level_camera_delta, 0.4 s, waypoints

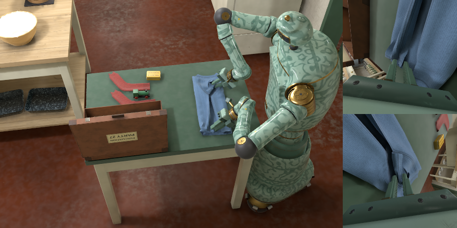R 214 1500 1460, -60 74 29, -69 -67 29, 14. L 189 1513 1165, -67 74 -7, 73 68 6, 18. Base. Camera 1542, -1 77 64, 100 2 0

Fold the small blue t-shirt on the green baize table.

R516496494492500484502 L528490505501500482500 B500500500
